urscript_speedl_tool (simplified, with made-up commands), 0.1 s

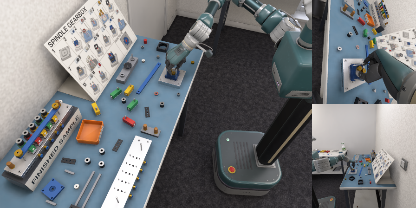R 86 842 859, -11 98 18, -84 0 -54, 13, tips 15 27 124, 15 66 125, 6 43 74, -10 40 67, -21 39 59. Base. Camera 915, 0 79 61, 100 0 0

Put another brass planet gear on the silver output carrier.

speedl(in_tool([-0.026, -0.001, -0.121, -0.02, 0.04, 0.05]), a=5)
rq_move(219)
set_thumb([0.000, 0.000, 0.000])
set_index([0.000, 0.000, 0.000])
set_middle([0.001, -0.001, 0.011])
set_ring([0.000, 0.000, 0.000])
set_little([0.000, 0.000, 0.000])
set_base([0.000, 0.000, 0.00])
